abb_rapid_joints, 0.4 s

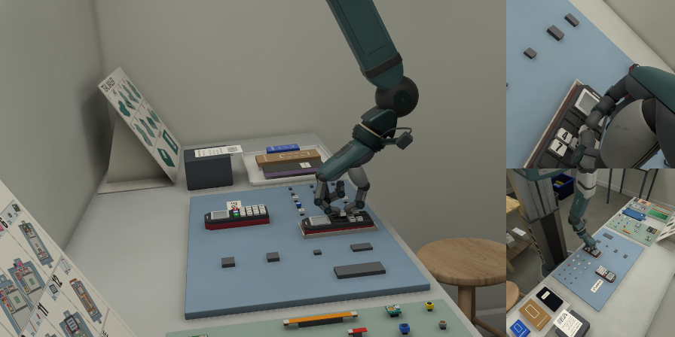R joints -6 92 111 -61 2, 400 52 836, 0 3 -100, 100 7 0, 1, tips 18 34 107, 19 55 108, 7 45 63. Torso joints 951. Camera 462 1191 1249, 8 -96 -26, -99 -5 -9
MoveAbsJ [-6.0,92.4,111.4,-61.0,2.5], vmax, fine, tool0;
g_MoveTo 0.6;
Set_thumb [17.7,34.1,106.6];
Set_index [18.8,54.7,108.1];
Set_middle [6.8,44.7,62.5];
Set_torso [950.8];

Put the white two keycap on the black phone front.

MoveAbsJ [-6.2,93.2,110.6,-61.0,2.7], vmax, fine, tool0;
g_MoveTo 0.5;
Set_thumb [17.7,39.0,104.0];
Set_index [19.9,48.9,104.9];
Set_middle [6.8,44.7,62.4];
